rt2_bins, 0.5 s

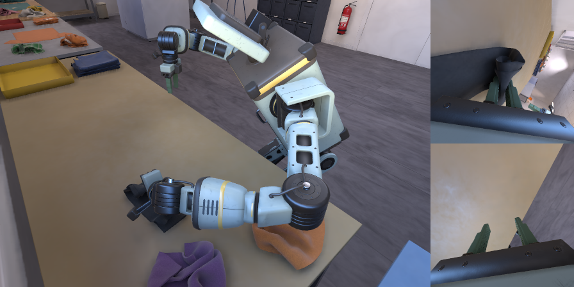R 469 -200 134, 1 0 -100, -45 -89 -1, 54. L 577 315 46, 37 -75 -54, 24 -49 84, 15. Base. Camera 461 872 626, -14 -78 -61, -98 17 0

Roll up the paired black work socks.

0 128 128 128 128 128 128 129 125 132 130 170 148 130 139 128 128 128
